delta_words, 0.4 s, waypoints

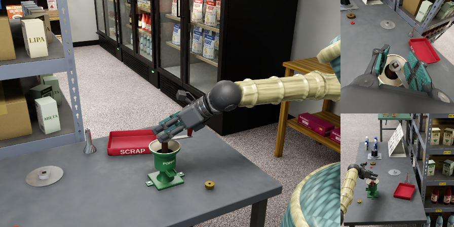R -26 478 946, -78 58 24, 34 7 94, 48. Camera 664, 0 41 91, 100 1 0

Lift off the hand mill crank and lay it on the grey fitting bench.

R away 1 close 44
